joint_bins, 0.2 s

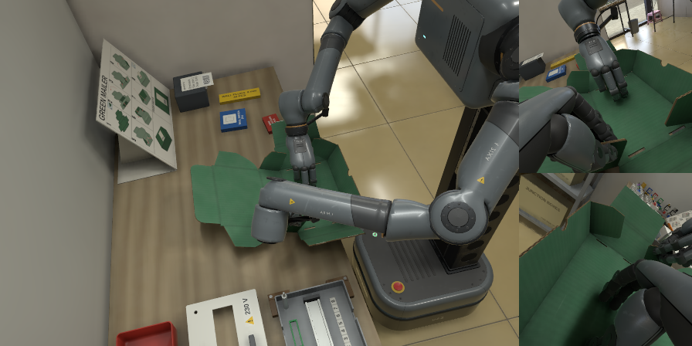R joints 25 44 -59 107 62 -49 -31, 434 -41 819, 0 0 -100, 12 99 0, 48, tips 17 15 124, 26 79 125, 6 79 124, -13 41 67. L joints 37 39 -42 79 96 -80 -59, 506 131 872, -29 -5 -95, 4 100 -6, 0, tips 16 -39 123, 24 -52 125, 6 -53 124, -13 -40 65. Torso joints 752. Base. Camera 607 726 1776, -3 -65 -76, -98 18 -12

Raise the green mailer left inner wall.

128 128 128 128 128 128 128 87 128 128 128 128 128 128 128 128 128 128 128 128 115 145 122 169 108 156 145 0 129 124 125 128 131 127 128 130 127 128 128 127 128 128 128 128
